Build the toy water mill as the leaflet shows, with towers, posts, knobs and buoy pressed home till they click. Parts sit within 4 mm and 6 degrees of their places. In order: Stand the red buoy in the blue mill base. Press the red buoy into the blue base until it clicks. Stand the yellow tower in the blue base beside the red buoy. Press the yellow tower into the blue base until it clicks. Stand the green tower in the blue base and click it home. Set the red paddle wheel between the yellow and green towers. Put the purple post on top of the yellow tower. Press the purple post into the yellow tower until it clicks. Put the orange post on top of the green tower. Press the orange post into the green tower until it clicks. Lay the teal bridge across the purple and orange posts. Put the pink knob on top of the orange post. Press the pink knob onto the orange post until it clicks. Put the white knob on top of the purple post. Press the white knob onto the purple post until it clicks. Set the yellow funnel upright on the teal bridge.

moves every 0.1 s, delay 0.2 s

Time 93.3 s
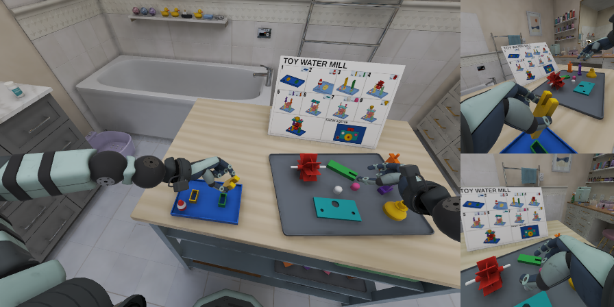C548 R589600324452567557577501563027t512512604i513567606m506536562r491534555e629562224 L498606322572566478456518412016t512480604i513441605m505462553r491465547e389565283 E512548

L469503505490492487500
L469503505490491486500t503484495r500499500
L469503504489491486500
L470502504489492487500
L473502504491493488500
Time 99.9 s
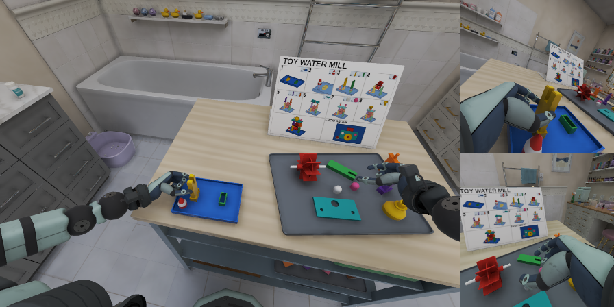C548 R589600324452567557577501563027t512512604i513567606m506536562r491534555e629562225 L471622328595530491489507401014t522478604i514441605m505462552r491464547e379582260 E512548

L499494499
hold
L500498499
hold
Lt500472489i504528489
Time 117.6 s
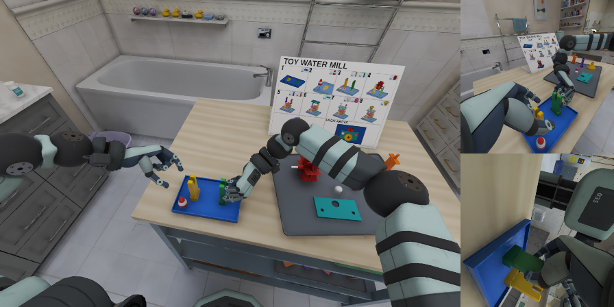C548 R499623324419558511485499401015t509521604i512559605m506538553r491536547e578578296 L467595319562571467454500411026t513488605i513434605m505464562r491466555e380576263 E512548

Rt508535484i507461480
hold
Rt509535484
R501507501i508462481
R502509501
R503511502
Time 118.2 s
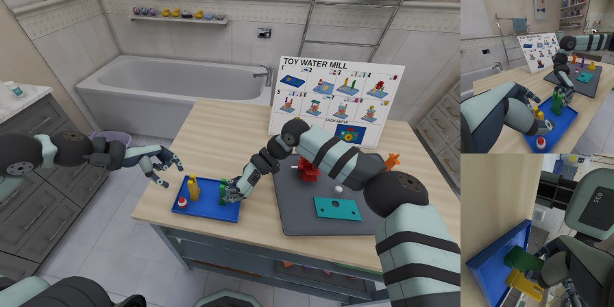C548 R499623324419558512485499401014t509522603i512559605m506538553r491536547e578578296 L467595319562571467454500411026t513488605i513434605m505464562r491466555e380576263 E512548

R503512502t508534484i508461480
hold
hold
hold
hold
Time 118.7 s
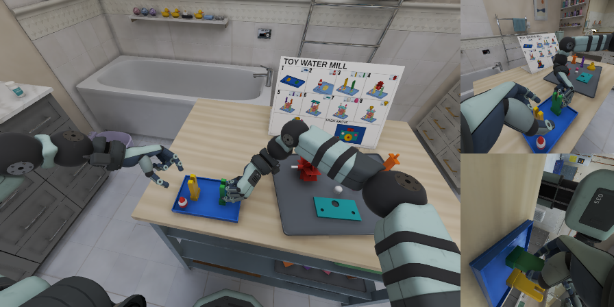C548 R499624324419557511485498401014t507523603i512561605m506538553r491536547e578579297 L467595319562571467454500411026t513488605i513434605m505464562r491466555e380576264 E512548

R502503500
R501497499
R500494499
R501493499
R501494498
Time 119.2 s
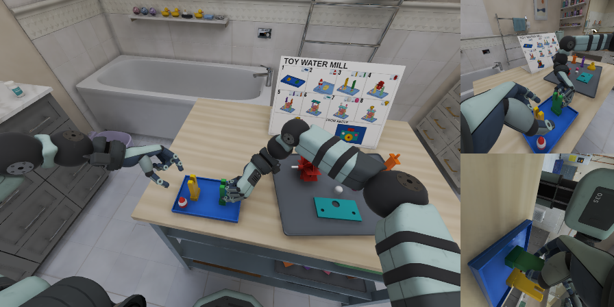C548 R499623324420559512484498401014t509523603i512560605m506538553r491536547e578578296 L467595318562571467454500411026t513488605i513434605m505464562r491466555e380575263 E512548

R500496497t506534484
hold
Rt505531486i506463483
R501499499t504524492i505470489m500500499r500501499
Rt502515496i502480495
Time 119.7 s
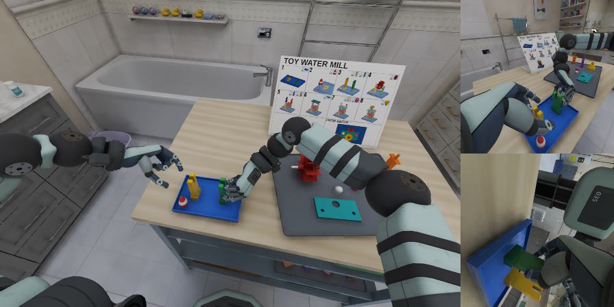C548 R499622323420559512484499401014t510522603i513560606m506538553r491536547e579578295 L467594318562571467453500411026t513488605i513434605m505464562r491466555e380576262 E512548

R501502498t501506499i501493499r500500499
R501505498t501501499i501501500m500500501r500499501
Ri501502500m500500501
Rt500501500
Rt500501500i500501500
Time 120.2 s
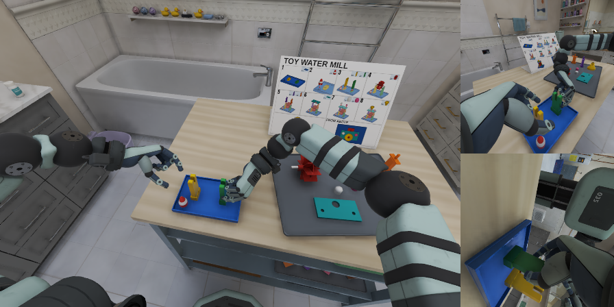C548 R499623323420559512484499401018t509520603i513562606m506538552r491536547e579578295 L467594318562571467454500411026t513488605i513434605m505464562r491466555e380576262 E512548

Rt500498500i500503500
Rt502493500i500507499m500499503r500499502
Rt503488500i500509499m500499506r500499504
Rt503488501i500509500m500498506r500498505
R502498499t502492501i500505500m500499506r500499505
R507488498i500501500r500499504
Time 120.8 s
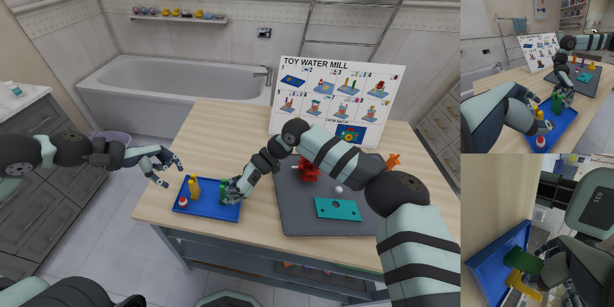C548 R499623323420559512484499401032t512510604i513571605m506537558r491534551e579578295 L467595318562571467454500411026t513488605i513434605m505464562r491466555e380576262 E512548

R512478497501499500500m500501503r500500503
R516475498505494500500
R518479500509490499500t500501500e498462498
R517485503511487499500r500500501
R516490504512486499500
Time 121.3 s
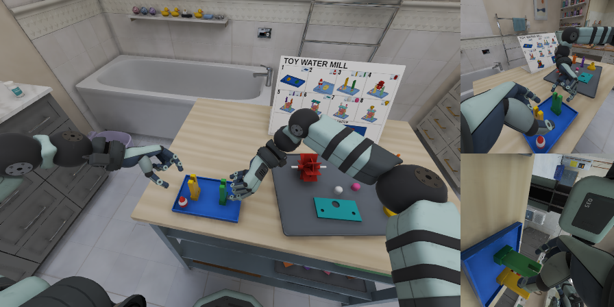C548 R505614324419558510492505400036t512506605i513572605m506537562r491534555e581568295 L467594318562571467453500411026t513488605i513434605m505464562r491466555e380576262 E512548

R514492505513485499500
R515492505513485499500
R515493504513485499500
R514493504513485499500
R514493504513486499500
